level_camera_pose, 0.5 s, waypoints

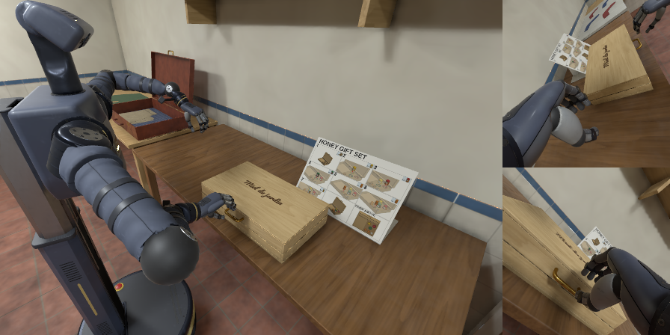R -85 585 661, 52 79 31, 51 -58 64, 29, tips 15 26 125, 21 70 125, 4 69 125, -13 69 122, -28 70 110. L -257 445 1092, 16 98 -8, -89 18 42, 42, tips 15 -19 125, 21 -75 126, 4 -75 125, -13 -76 122, -28 -78 109. Base. Camera 708, 1 51 86, 100 -2 0
R479646415552579531551442564029t500500500i500500500m500500500r500500500l500500500 L436611523516598492411518542042t500500500i500500500m500500500r500500500l500500500 B500500500

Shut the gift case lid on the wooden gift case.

R486632404552580531551442564040t500493499i500505500m499506500r500506500l500506499 Lt500499500
